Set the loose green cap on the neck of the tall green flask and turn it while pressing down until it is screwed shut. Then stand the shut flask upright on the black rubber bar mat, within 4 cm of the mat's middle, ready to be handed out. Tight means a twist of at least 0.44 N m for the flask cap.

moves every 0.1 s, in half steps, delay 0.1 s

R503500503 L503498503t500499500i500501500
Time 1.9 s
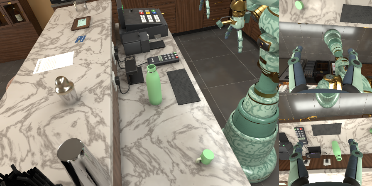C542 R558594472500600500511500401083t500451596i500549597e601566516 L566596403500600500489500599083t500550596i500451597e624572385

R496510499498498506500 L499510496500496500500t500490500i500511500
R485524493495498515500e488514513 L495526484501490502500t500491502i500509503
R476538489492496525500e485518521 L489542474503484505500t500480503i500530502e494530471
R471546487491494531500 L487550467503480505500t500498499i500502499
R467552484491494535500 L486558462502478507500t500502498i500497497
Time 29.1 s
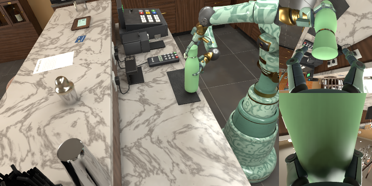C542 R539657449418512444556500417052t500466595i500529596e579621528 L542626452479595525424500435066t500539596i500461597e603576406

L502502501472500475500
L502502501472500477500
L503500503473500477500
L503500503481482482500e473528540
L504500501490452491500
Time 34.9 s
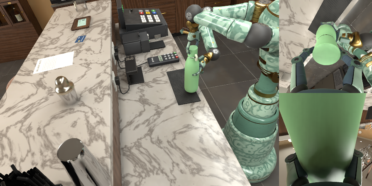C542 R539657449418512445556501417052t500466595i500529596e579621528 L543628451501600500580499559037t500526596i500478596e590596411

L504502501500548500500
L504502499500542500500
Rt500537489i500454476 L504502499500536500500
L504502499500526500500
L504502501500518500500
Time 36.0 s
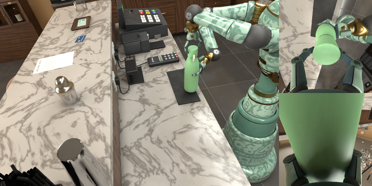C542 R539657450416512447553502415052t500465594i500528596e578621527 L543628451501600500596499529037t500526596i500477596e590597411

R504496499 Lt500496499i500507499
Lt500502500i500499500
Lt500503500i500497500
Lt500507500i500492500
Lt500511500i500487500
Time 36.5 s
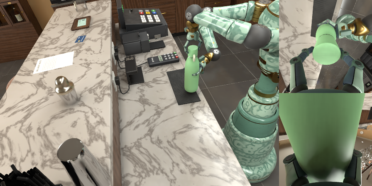C542 R539657450416512446554501416052t500465594i500528596e578621527 L543628451501600500596499528046t500530596i500473596e590597411

Lt500507500i500489500
Lt500503501i500494500
Li500499500
hold
Lt500499500
hold
L502490499
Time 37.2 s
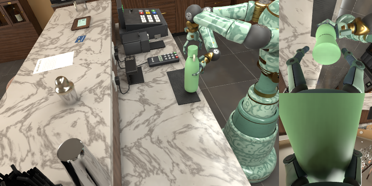C542 R539657450417512446554501416052t500465594i500528596e578621527 L543628451501600500596499528062t500537597i500464597e590597411

L504470499
L511454499
L525448493
R499498504 L542454486
R493498517 L559472478e527472454
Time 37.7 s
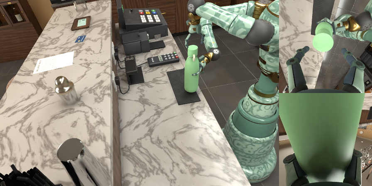C542 R539657450417512446554501416052t500465594i500528596e579621528 L547618450501600500596499528061t500536596i500464597e592592409

R487496529500498500500 L566488476e532476445
R481496540500496500500 L559496478
R475498547 L544498486
R472500550500498500500 L523498494
R476504545
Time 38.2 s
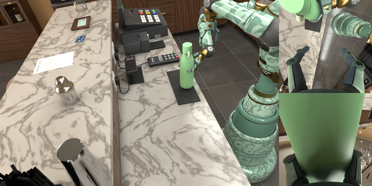C542 R533658461418512444556501417052t500465594i500528596e582621537 L559616445501600500596499528061t500536596i500464597e598588398

R483512535500498500500e509506517
R491518522e504506507
R496520511
R501514502
R502504499
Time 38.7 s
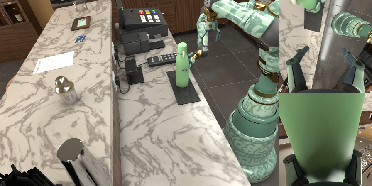C542 R530662466418512444557501418052t500465594i500528596e584622540 L559616445501600500596499528061t500536596i500464597e598589398

hold
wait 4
L501498498
hold
L502500499
hold
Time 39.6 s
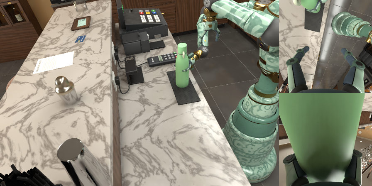C542 R530662466418512444557501418052t500465594i500528596e584623540 L559616445501600500596499528061t500536596i500464597e598589398

hold
R502498499
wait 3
Rt500528496i500465487
Rt500508500i500488499
R502500499t500499500i500501501
Rt500497500i500502501
Rt500496500i500505500
Rt500488501i500518500
Rt500487501i500523498
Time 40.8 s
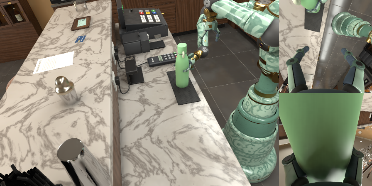C542 R530662466418512443557501418063t500459594i500533597e584623540 L559616445501600500596499528061t500536596i500464597e598589398

Rt500492502i500517498
Rt500497501i500505499
Rt500501501
Rt500502501i500497501
R504498499t500503501i500497501
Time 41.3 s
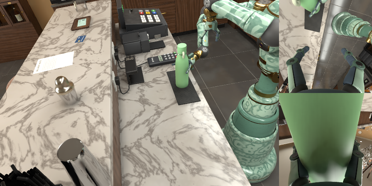C542 R530662466418512444557501418083t500448596i500552596e584623540 L559616445501600500596499528061t500536596i500464597e598589398

Rt500503501
R506498502t500503501i500498501
Ri500498501
R506496502i500499501
hold
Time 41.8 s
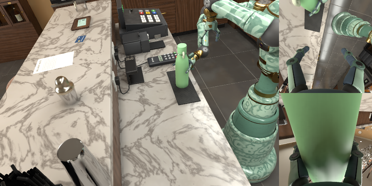C542 R531662467418512444557501418083t500451597i500549597e584623541 L559616445501600500596499528061t500536596i500464597e598589398

R504498501t500499500
R504498501
R506498502
R508496502
R509496505
R514496509
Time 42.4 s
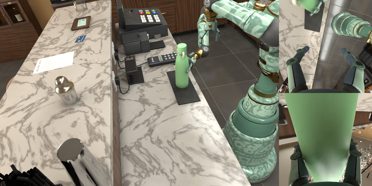C542 R532662467418512444557501418083t500450597i500549597e585623542 L559616445501600500596499528061t500536596i500464597e598589398

R523494513
R532492520
R544488528
R552486535e534506546
R557486538
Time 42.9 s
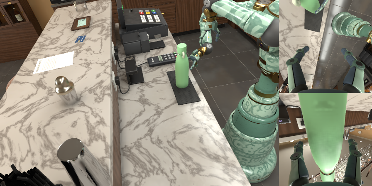C542 R540660473418512444557501418083t500450597i500549597e591623551 L559616445501600500596499528061t500536596i500464597e598589398

R559486539
R555488533
R542490526e541512538
R523494513e523510520
R509498505e508504507
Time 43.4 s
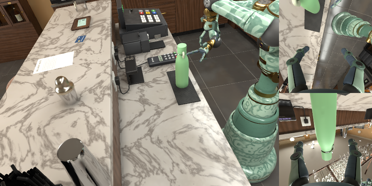C542 R553657482418512444557501418083t500450597i500549597e601624561 L559616445501600500596499528061t500536596i500464597e598589398

hold
R502498499
hold
hold
hold
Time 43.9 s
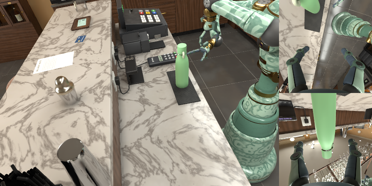C542 R553657482418512444557501418083t500450597i500549597e601624561 L559616445501600500596499528061t500536596i500464597e598589398

hold
hold
hold
hold
hold
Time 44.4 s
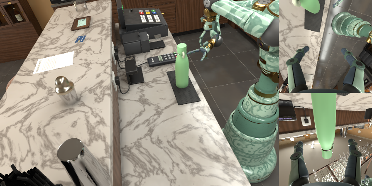C542 R553657482418512444557501418083t500450597i500549597e601624561 L559616445501600500596499528061t500536596i500464597e598588398

hold
hold
hold
hold
hold
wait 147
done
